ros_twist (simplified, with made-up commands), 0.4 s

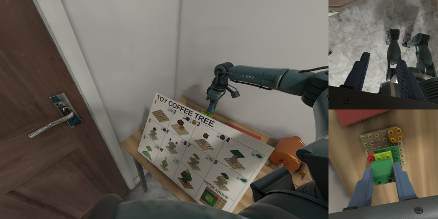R 490 -458 126, 0 -1 -100, -43 90 0, 31. L 285 269 500, 0 -1 -100, -7 -100 1, 42. Base. Camera 108 -31 554, 71 -28 -65, -37 -93 0

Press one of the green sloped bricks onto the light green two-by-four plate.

right_twist: {linear: {x: 0.001, y: 0.002, z: -0.015}, angular: {x: 0.00, y: 0.00, z: 0.00}}
right_gripper: {position: 0.000}
left_twist: {linear: {x: 0.000, y: 0.000, z: 0.000}, angular: {x: 0.00, y: 0.00, z: 0.00}}
left_gripper: {position: 0.042}
cmd_vel: {linear: {x: 0.000, y: 0.000}, angular: {z: 0.000}}
